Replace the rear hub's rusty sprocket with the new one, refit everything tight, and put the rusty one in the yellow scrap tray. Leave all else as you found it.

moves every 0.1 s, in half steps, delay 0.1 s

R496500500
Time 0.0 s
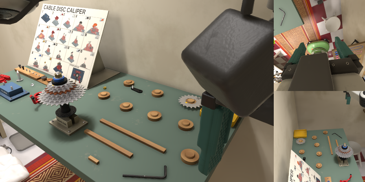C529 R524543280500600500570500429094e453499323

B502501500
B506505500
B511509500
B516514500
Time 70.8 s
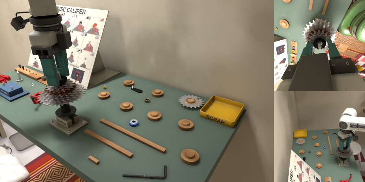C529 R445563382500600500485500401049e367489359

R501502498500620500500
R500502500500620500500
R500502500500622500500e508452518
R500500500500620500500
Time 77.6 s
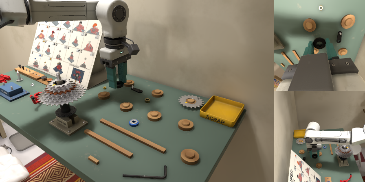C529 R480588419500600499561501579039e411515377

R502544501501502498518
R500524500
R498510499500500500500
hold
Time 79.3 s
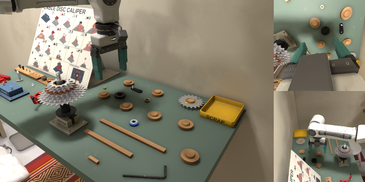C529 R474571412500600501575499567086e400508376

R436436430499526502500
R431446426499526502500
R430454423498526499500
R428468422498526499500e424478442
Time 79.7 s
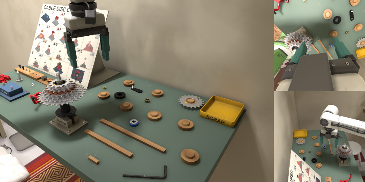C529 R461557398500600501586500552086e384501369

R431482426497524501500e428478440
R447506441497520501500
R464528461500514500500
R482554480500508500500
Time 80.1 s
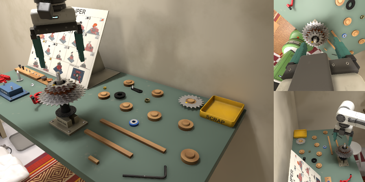C529 R448553384500600500593500536086e369498357

R492568492
R498564499
R500546500
R500524500
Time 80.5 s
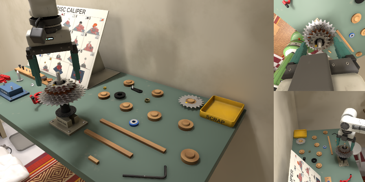C529 R445564381500600500594500533086e368504352

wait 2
R500502500500500500460
R500502500500500500460
R500502500500500500460
hold
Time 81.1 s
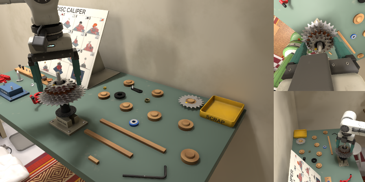C529 R445567381500600500594500533086e368505351

R500502500500500500460
R500502500500500500460
R500502500500500500490
R500502500500500500490
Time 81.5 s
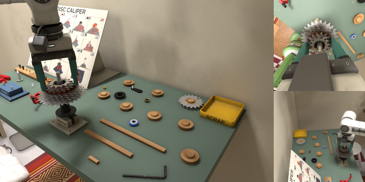C529 R445567381500600500594500533070e368505351

R500502500500500500490
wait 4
R500486500
R500466500e498474514
R500446500
R503438499
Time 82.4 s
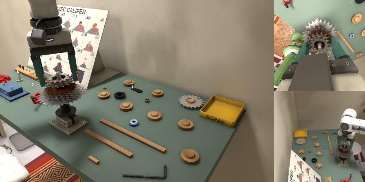C529 R445564382500600500594500533070e368503352

R515444506500502500500
R531462515500506500500
R554488527500512500500
R574510535500514500500
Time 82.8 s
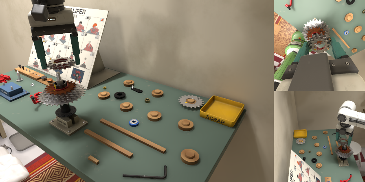C529 R450552384500600500595500530070e370498358

R589532541500516500500
R590546544500516500500e584514563
R586560542500516500500e582518552
R581568540501516498500e579524539
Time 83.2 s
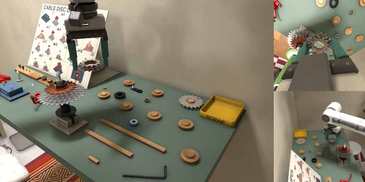C529 R467559392500600499598500519070e385501371

R572580534503516499500e573530528
R563588531503516499500e568532520
R552596526503516499500e561536510
R540598519500514500500e551538502
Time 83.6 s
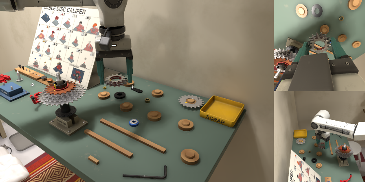C529 R481573398500600500600500509070e401507378

R523590512500512500500e537536494
R510576506501510498500e523528492
R504558502
R500540500502502501516
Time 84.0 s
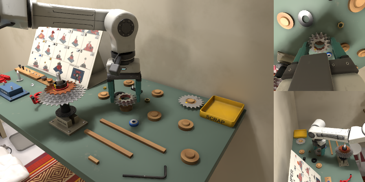C529 R487593401500600499600500500070e410514377

R500522500502500501500
hold
hold
hold
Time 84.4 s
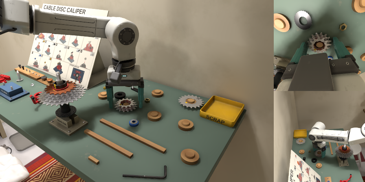C529 R487597401500600500600500499084e411516376

hold
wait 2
R498488499
R498470499500502500468
R496448498500508500500
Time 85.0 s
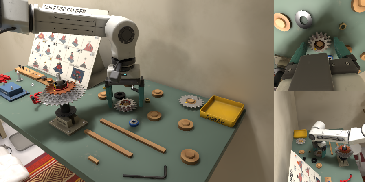C529 R487595401500600500600500499086e411516376

R491430496500516500500
R478414491500526500500e463448515
R464408483498534499500e452438512
R450410475497536501500
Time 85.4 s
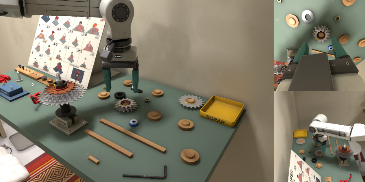C529 R484579400500600501599500485069e406509378

R441416471499538502500
R431424467500538500500
R425434462500538500500
R417444459498538499500e417448461
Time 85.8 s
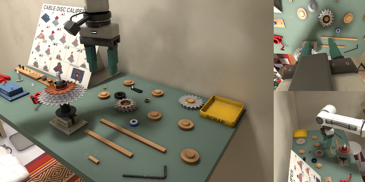C529 R471562394500600501591500459054e392497377

R414454458497538501500e417446455
R413468459499538502500
R419484460499538502500
R438506468500530500500
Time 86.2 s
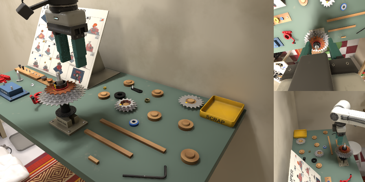C529 R455553386500600500579500438054e375487368

R457528478500522500500
R480554492500512500500
R493570497
R500564500
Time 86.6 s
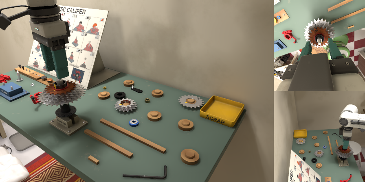C529 R445558381500600501567500426054e367488359

R500544500
R500524500
hold
hold
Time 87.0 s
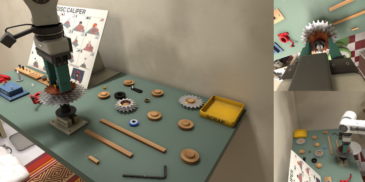C529 R445568381500600500567500426054e368493357

R500500500500500500460
R500502500500500500460
R500502500500500500460
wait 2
R500502500500500500460
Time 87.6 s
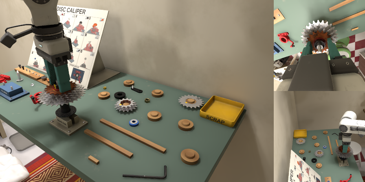C529 R445568381500600500567500426045e368493357

R500502500500500500460
hold
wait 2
R500484500
R502464501
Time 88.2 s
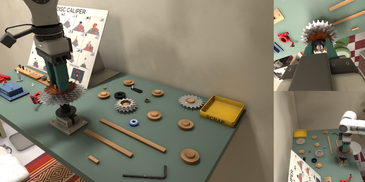C529 R445568381500600500567500426040e368493358

R500444500e494460508
R504438502
R520452504500504500500
R544474510500510500500
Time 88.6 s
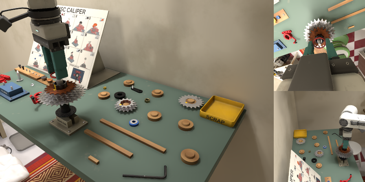C529 R445557382500600501567500426040e367487359

R570492518499516502500
R591502525500520500500
R603510528500522500500
R608516528500524500500e601508570
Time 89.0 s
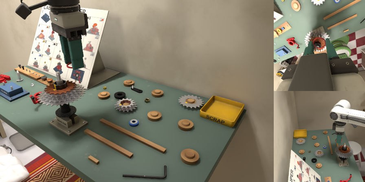C529 R459554385500600500559500419040e378487371

R610520528500524500500e604508563
R610522528501522498500e606508553
R608524528501522498500
R608528528501524498500
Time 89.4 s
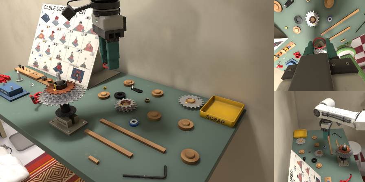C529 R481557391499600500545500411040e400489384

R608532528501524498500
R607534529503522499500
R605536529503522499500e609508515
R603540528501524498500e607506508
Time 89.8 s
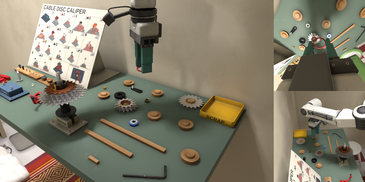C529 R504563397500600500529500404040e423493389

R601544529501524498500
R599550528501522498500
R591560525502522501500
R581564523503524499500
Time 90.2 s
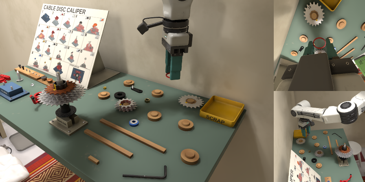C529 R525572402500600499513499401040e446496389

R560562518503524499500
R538556514501522498500
R518544508501518498500
R507532505501512498500
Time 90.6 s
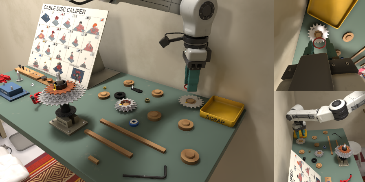C529 R538583405499600500498500400040e463502383

R501516503503506499500
R499506502502502501500
hold
R498502499
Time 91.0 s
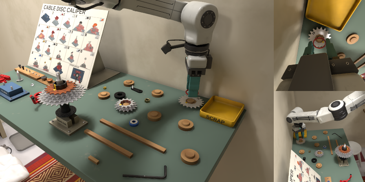C529 R540588406500600500490500400040e465503382

hold
hold
R500522500
R498542499
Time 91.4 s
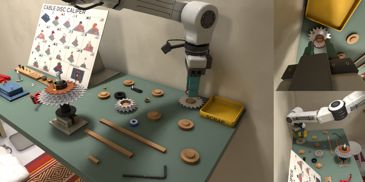C529 R540588406500600500490500400040e465503382

R499542497
R500528500500500500516e509504495
hold
R500506500
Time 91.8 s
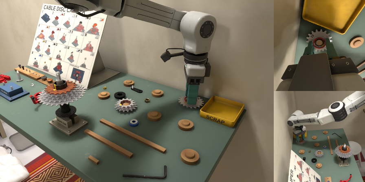C529 R539595406500600500490500400040e467507380

hold
hold
hold
hold
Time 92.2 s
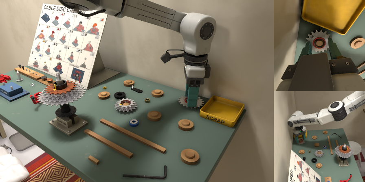C529 R539596406500600500490500400056e467506380

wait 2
Re494516493
Re490528487
R501502498e491532485
Re493530486
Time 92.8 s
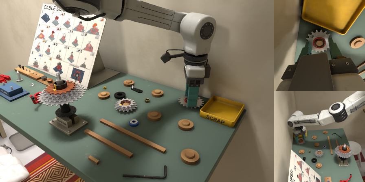C529 R539595406500600500490500400056e466509379

Re495528485
Re496528483
R500502500e499528482
Re497522486
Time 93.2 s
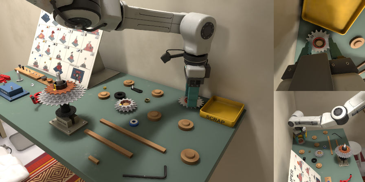C529 R539595406500600500490500400056e466516375

hold
hold
hold
R500488500
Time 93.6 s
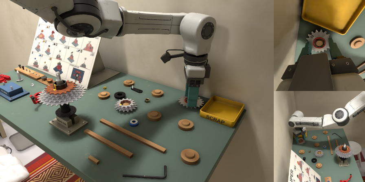C529 R539595406500600500490500400056e465519373

R498470499500500500537
R488448497
R474432494
R451424488
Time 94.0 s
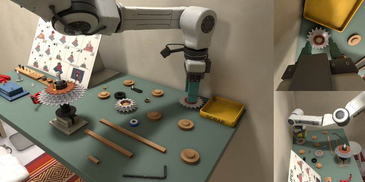C529 R539589405500600500490500400056e463518375

R428426481
R410436476498498499500
R404444475e399508503
R399452473e401506498
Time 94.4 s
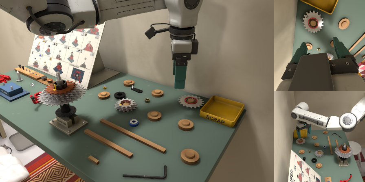C529 R525574402501600501491501400089e445519378

R397456472499498502500e400494500
R395462471e393472507
R393466471e390456508
R391470470e389450501
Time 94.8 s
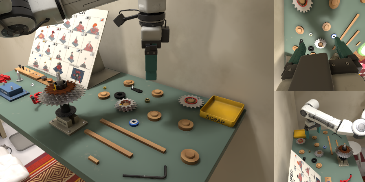C529 R504564397501600501492501400093e424518378

R391472470497498501500e391458487
R390476472e391452481
R390478472e392458468
R389482471e394470452
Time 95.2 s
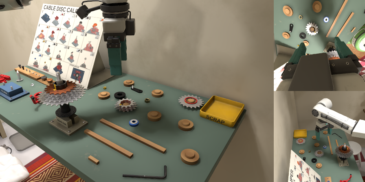C529 R482558391500600501493501400093e400509376

R389486469497498501500
R390490472
R397496472
R416504478
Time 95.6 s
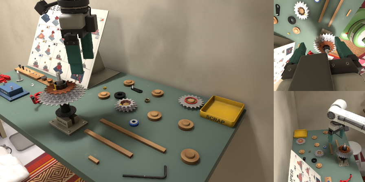C529 R459554385500600500494500400093e379505364

R440516484500498500500
R466536492
R488552497
R500556500
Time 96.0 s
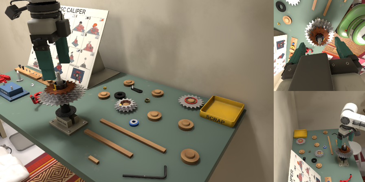C529 R445557381501600500494500400093e368505351

R502550501
R500538500
R500526500
R500514500
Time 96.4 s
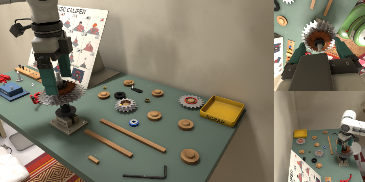C529 R445566381500600500495500400093e369509349

hold
hold
R500502500500500500460
R500502500500500500460
R500502500500500500460
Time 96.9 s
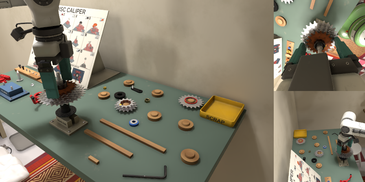C529 R445569381500600500495500400093e369510349

hold
R500502500500500500460
R500502500500500500490
R500502500500500500490
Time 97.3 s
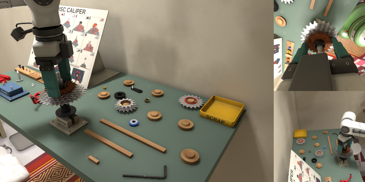C529 R445569381500600500495500400078e369510349

R500502500500500500490
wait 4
R500482500
R500460500
R500440500
R503434499
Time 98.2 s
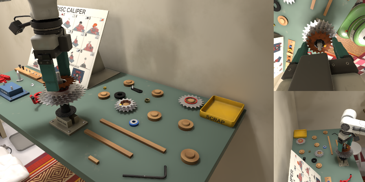C529 R445565381500600500495500400078e369508350

R517448501
R540472502
R569496507
R588512508500498500500e573510569
